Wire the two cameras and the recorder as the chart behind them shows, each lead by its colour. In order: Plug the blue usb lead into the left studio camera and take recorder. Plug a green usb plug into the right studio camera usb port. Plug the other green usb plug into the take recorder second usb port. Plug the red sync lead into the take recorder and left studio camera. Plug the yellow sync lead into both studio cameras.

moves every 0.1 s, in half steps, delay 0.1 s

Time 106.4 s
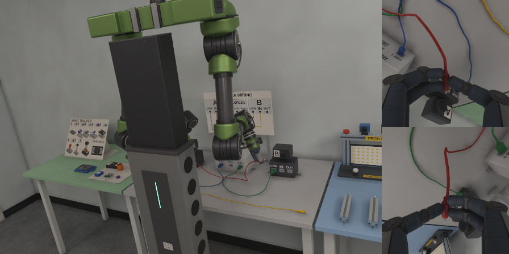C517 R559665619522593531477474594004t500489628i512511630m488510631e524609535 L472665667512595529401513499005t500512628i512489630m488490631e412609600

R395478576508446500500 L418478501487530531500t500495498m500505498
R395478574506448500500 L426484507487530527500t500495497m500505497
R397480570504448500500 L441492518489534518500t500496498m500505498
R398488566500448498500 L457502536494538512500i500503499m500504498
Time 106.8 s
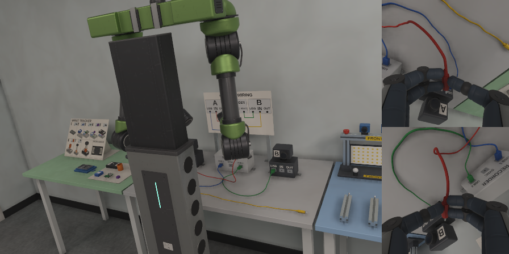C517 R542661632513591539452472583004t500489628i512511630m488510631e530611540 L459662668502598521401499515005t500512628i512489630m488490631e412608595

R404498562496448496500 L472516549496542508500
R416516553490450494500t500503499i500497499m500496498 L486538561498542506500i500503498
R430534545482452493500 L497558570500540504500
R451558534472460489500 L507576576500536502500t500496498i500504497m500505497
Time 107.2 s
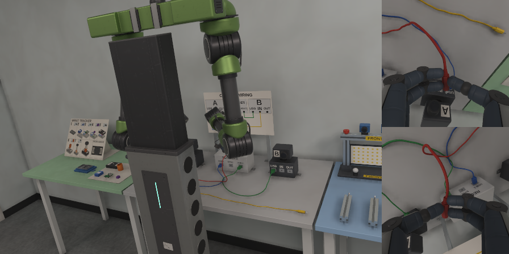C517 R528661641505592538430476567005t500489628i512511630m488510631e532612549 L455665675502598518407495537005t500512628i512489631m488490631e416608594

R469578529466466489500 L515588577500532500500t500495498
R484596543472468489500 L519594577500528500500i500505498m500506497
R490604562482466493500 L521594575502526500500
R497602576492468496500t500504498i500496498m500495497 L521584565502520500500t500495497
